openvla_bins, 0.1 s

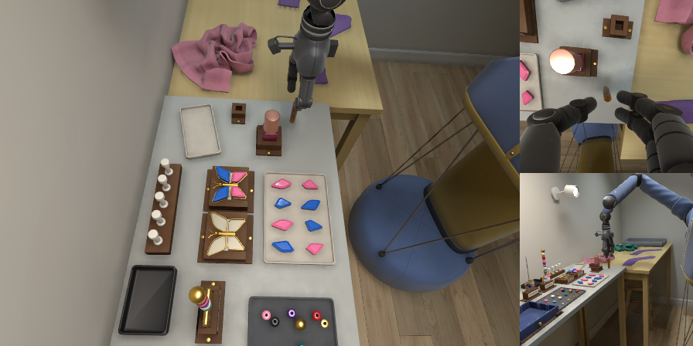R 92 -186 721, -6 44 90, 0 -90 44, 30, tips 0 -27 176, 15 26 178, -15 25 178. Camera 637, 6 -49 -87

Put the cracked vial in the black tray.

127 131 133 128 128 128 35 128 128 128 128 128 128 128 128 128
